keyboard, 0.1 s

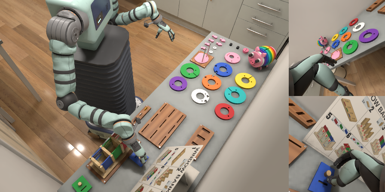R -46 968 337, -1 100 1, 59 1 -81, 32, tips 13 17 105, 18 62 105, 3 62 105. L 99 884 1043, 0 100 0, -96 0 28, 81, tips 13 10 103, 18 -89 104, 3 -90 105. Base. Camera 1023, -2 82 57, 100 3 0

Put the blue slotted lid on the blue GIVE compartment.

-
